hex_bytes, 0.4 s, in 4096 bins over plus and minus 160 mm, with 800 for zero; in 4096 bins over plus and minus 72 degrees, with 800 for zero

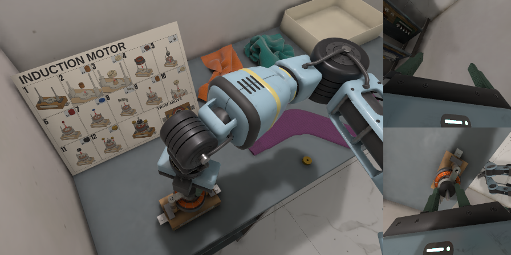R -5 556 200, 0 100 -1, 93 0 -36, 37. L 169 856 -397, -60 76 25, -33 6 -94, 110. Base. Camera 1507, 0 84 54, 100 0 0

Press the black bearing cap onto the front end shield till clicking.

80680887F800800800C7F800800800800800800000800800800
